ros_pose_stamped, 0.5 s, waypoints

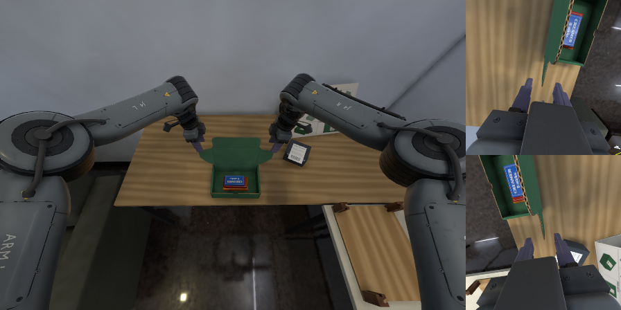R 633 -177 247, -2 12 -99, 100 -1 -2, 44. L 638 144 248, -2 -12 -99, -100 1 2, 44. Base. Head 0 57. Camera 230 0 797, 54 0 -84, 0 -100 0
right_pose: {position: {x: 0.6329, y: -0.1774, z: 0.2472}, orientation: {x: -0.711, y: -0.701, z: -0.035, w: 0.049}}
right_gripper: {position: 0.0439}
left_pose: {position: {x: 0.6375, y: 0.1438, z: 0.2475}, orientation: {x: 0.701, y: -0.710, z: 0.036, w: 0.051}}
left_gripper: {position: 0.0439}
base: {forward: 0.0000, left: 0.0000, turn_left: 0.000}
head: {pan: 0.001, tilt: 1.000}

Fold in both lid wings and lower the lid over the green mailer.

right_pose: {position: {x: 0.6305, y: -0.1695, z: 0.1899}, orientation: {x: -0.712, y: -0.700, z: -0.035, w: 0.049}}
right_gripper: {position: 0.0399}
left_pose: {position: {x: 0.6341, y: 0.1380, z: 0.1911}, orientation: {x: 0.702, y: -0.710, z: 0.036, w: 0.050}}
left_gripper: {position: 0.0399}
base: {forward: 0.0000, left: 0.0001, turn_left: 0.000}
head: {pan: 0.004, tilt: 0.999}
